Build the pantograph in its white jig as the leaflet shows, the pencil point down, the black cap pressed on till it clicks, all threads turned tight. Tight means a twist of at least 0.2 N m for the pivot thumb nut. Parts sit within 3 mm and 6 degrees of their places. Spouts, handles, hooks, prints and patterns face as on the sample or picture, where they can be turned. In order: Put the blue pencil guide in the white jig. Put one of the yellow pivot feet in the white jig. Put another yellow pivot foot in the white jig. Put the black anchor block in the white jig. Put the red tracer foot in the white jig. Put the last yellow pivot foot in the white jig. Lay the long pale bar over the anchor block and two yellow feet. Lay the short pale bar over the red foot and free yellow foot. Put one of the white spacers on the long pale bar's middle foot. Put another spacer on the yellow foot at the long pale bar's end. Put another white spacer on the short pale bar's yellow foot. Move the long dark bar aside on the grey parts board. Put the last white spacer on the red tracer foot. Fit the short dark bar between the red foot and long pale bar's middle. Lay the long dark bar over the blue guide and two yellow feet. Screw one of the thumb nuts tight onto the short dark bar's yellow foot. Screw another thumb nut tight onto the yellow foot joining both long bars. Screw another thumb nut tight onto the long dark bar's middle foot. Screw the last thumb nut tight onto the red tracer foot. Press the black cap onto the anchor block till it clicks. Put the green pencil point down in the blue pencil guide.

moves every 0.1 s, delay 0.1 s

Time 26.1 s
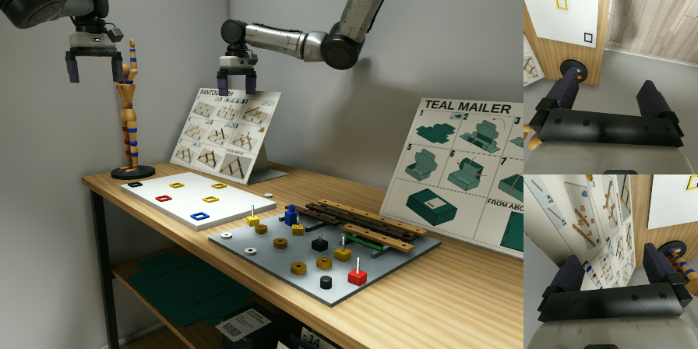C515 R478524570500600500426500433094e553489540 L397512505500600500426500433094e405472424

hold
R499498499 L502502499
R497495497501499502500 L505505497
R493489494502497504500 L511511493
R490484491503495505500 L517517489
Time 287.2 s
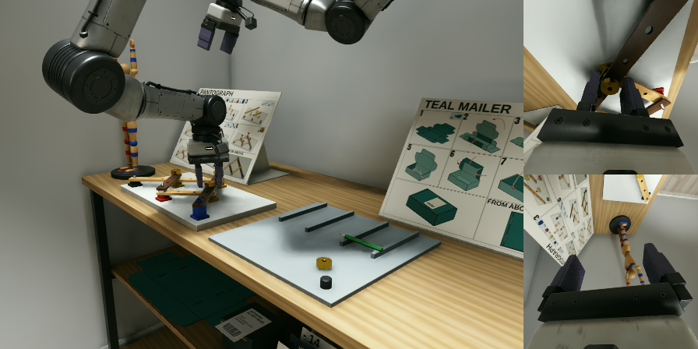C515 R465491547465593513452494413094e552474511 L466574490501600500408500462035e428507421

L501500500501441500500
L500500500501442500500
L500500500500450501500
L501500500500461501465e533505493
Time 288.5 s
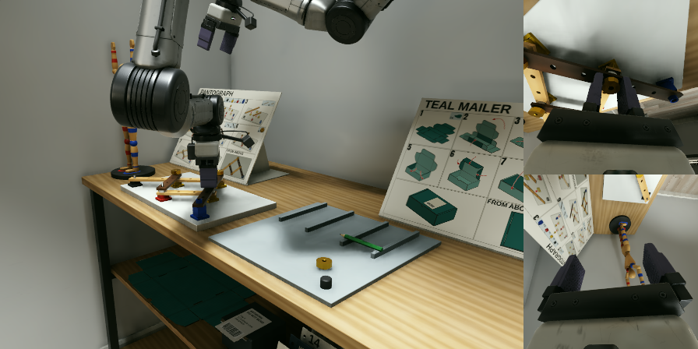C515 R465491547465593513452494413094e552474511 L466574490500600500508500400026e457515410

L501501500500533500500
L500501500500546500500
L500501500500554500500
L500501500500558500500
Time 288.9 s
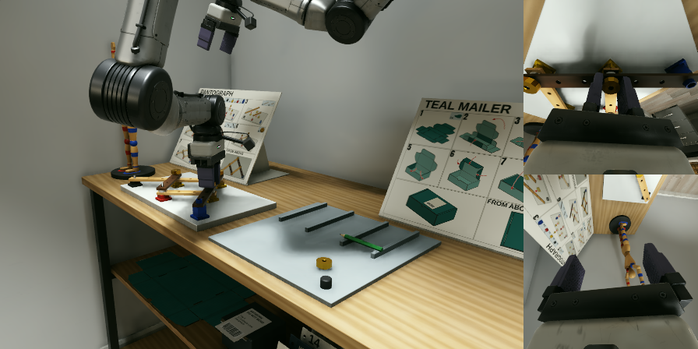C515 R464491547465593513452494413094e552474511 L466574491500600500466500406026e447513413

L500501500500560500500e454485525
L500501499500560500500
L500501499499559500500
L500501499499559500500
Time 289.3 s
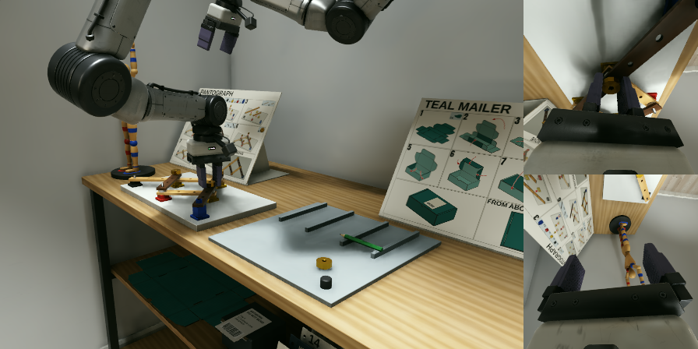C515 R465491547465593513452494413094e552474511 L466574491500600501406500466026e428507422

L500501499499560500500
L500501498500559500500
L500501498500559500500
L499501499499559500500
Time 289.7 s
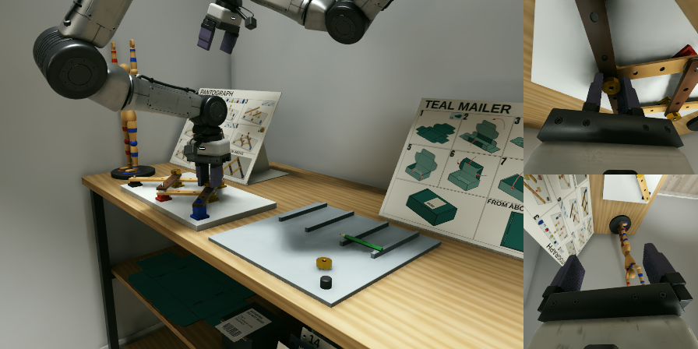C515 R465491547465593513452494413094e552474511 L466574491500600500414500552026e415500433

L499501499499559501500
L499501499500560501500
L499501499500560500500
L499501499499560500500
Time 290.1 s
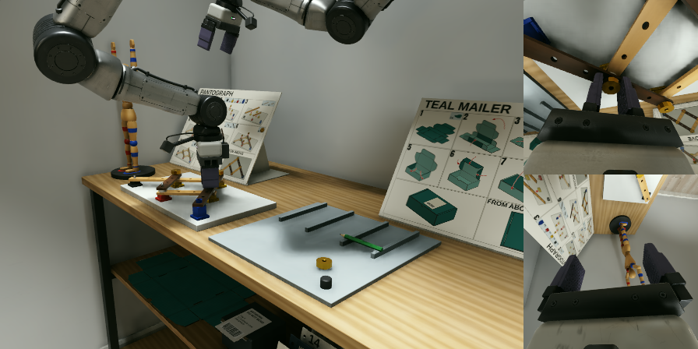C515 R465491547465593513452494413094e552474511 L466574491500600500486500599026e409494443

L499501499500559501500
L499501499500559501500
L499501499500560501500
L499501500499560501500
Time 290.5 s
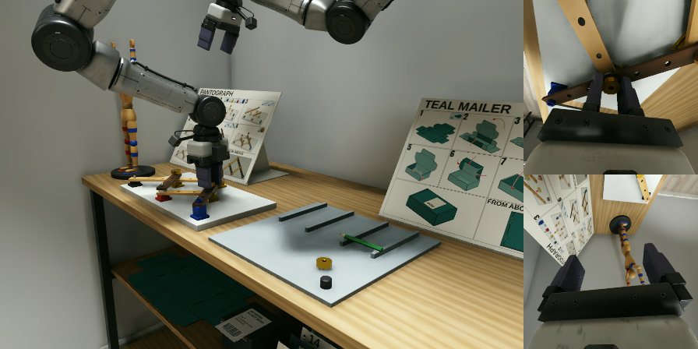C515 R465491547465593513452494413094e552474511 L466574491500600500568499573026e405488452

L499501500499559501500
L499501500500559501500
L499501500500560500500
L499501500500560500500
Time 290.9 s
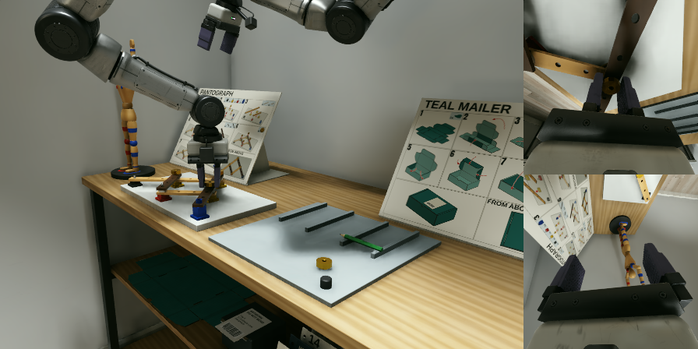C515 R465491547465593513452494413094e552474511 L466574490500600500600500494026e404483461

L500501501500558501500
L500501501500551501500
L501501501500540500510
L500501500500523500509e503494513
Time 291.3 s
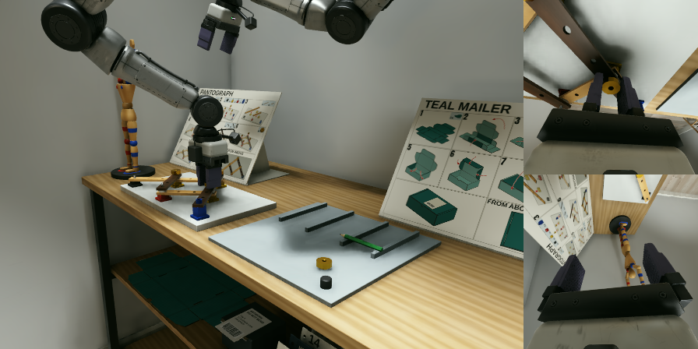C515 R465491547465593513452494413094e552474511 L466574490500600500563500422026e404479470

hold
L501501500
hold
hold
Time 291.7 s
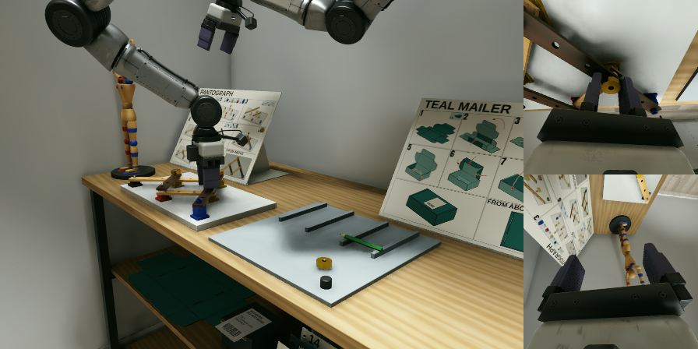C515 R465491547465593513452494413094e552474511 L466574490500600499545500411035e404477473

L502500502500498500500
L501500501500485500500
L500500500500469500500
L500500499501454500500
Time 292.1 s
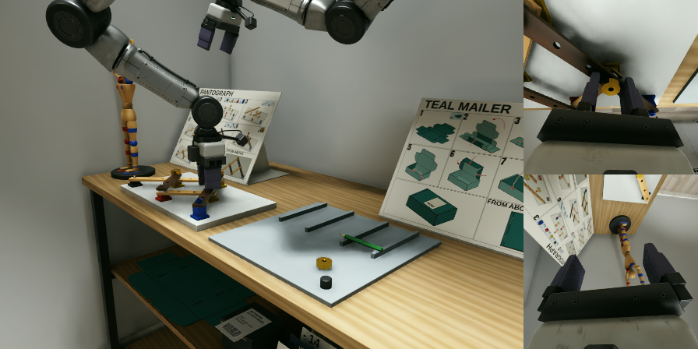C515 R465491547465593513452494413094e552474511 L466574491500600499553500415035e405478472

L500500500501445500500
L500500500500441500500
L500500500500441500500
L500500500500441500500
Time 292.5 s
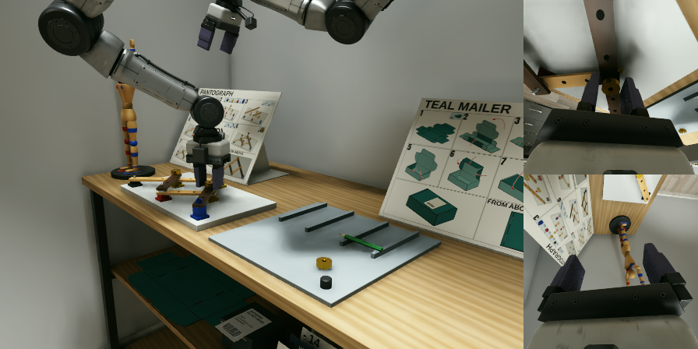C515 R465491547465593513452494413094e552474511 L466574490500600500597500476035e404482464

L500500500500441500500
L500500500500440500500
L500500500500440500500
L500500500500440500500
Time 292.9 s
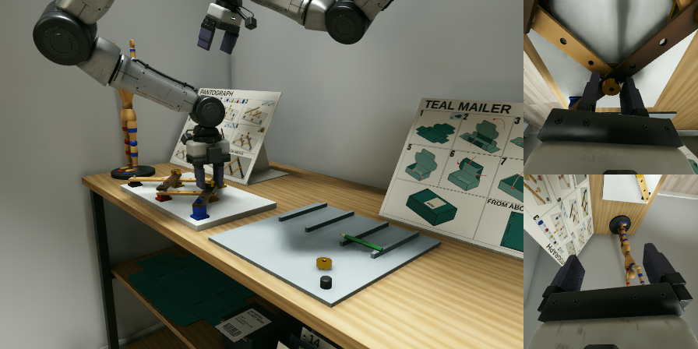C515 R465491547465593513452494413094e552474511 L466574491500600500580500560035e405487455

L500500500500441500500
L501500500500441500500
L501500500500441501500
L500500500500441501500
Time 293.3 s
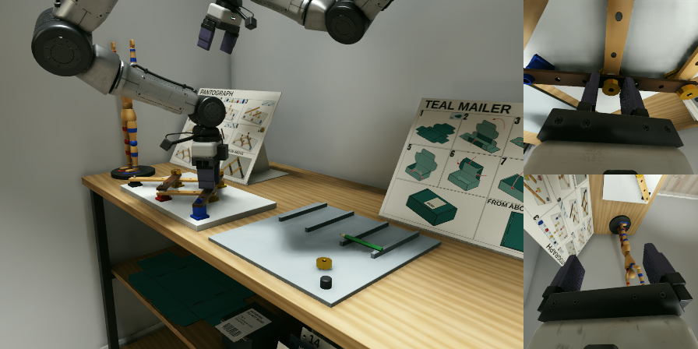C515 R465491547465593513452494413094e552474511 L466574491500600500504500600035e407492446

L500500500500440500500
L500500500500440500500
L500500500500441500500
L500500500500441500500
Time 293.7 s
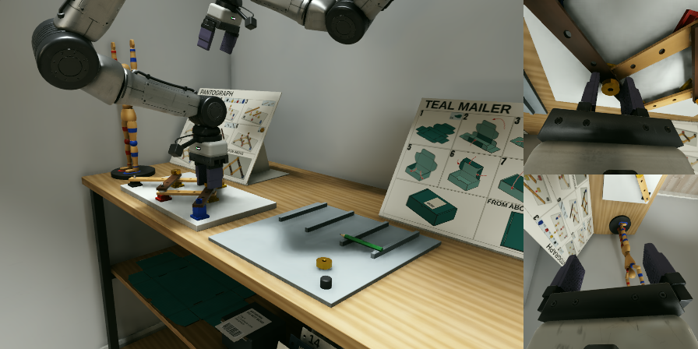C515 R465491547465593513452494413094e552474511 L466574491500600499425500566035e413498437

L500500500500441500500
L500500500500441501500
L501500500500440501500
L501500500501440501500
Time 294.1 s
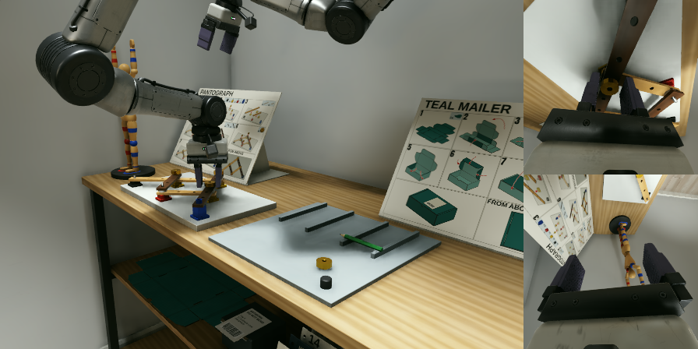C515 R465491547465593513452494413094e552474511 L466574491500600499401500483035e422504426

L500500500501441500500
L500500500500441500500
L500500500500443500500
L501500500500450501500e540510485
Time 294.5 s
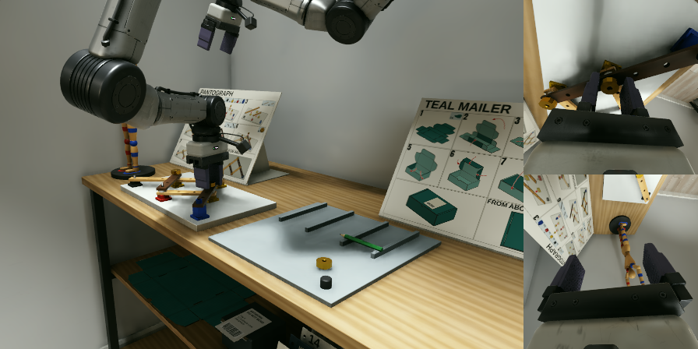C515 R465491547465593513452494413094e552474511 L466574491500600500451500413035e440511415

L501500500500461501465
L500500500500478501500
L500500500500493500500
hold
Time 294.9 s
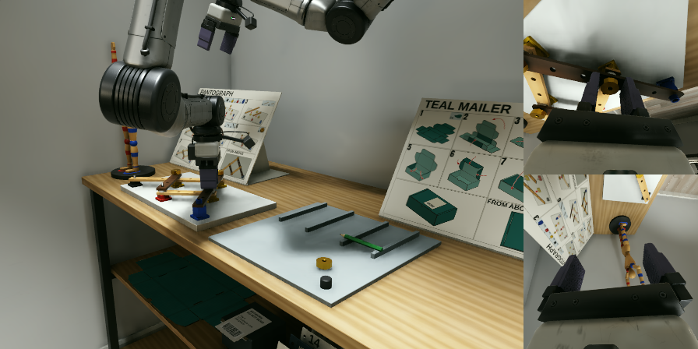C515 R465491547465593513452494413094e552474511 L466574490500600499507499400033e454514411

hold
hold
hold
hold
L500500500500515500500
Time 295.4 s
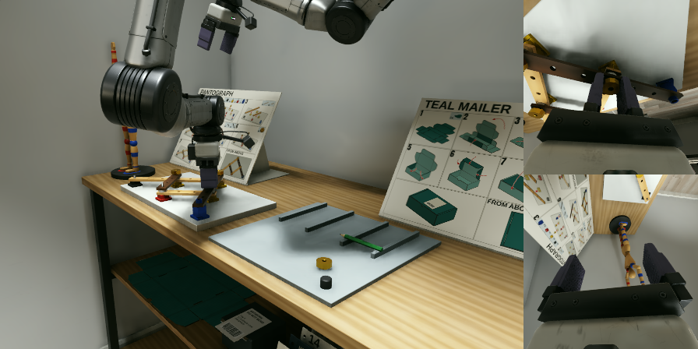C515 R465491547465593513452494413094e552474511 L466574490500600500508500400024e454515411

L500500500500532500500
L500501500500547500500
L500501500500555500500e453487519
L500501500500558500500
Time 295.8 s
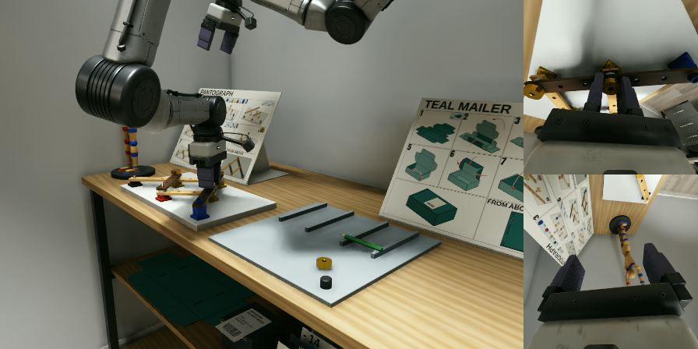C515 R465491547465593513452494413094e552474511 L466574491500600500456500410024e444512414

L500501500500559500500
L500501500500560500500
L500501499500560500500
L500501499499559500500
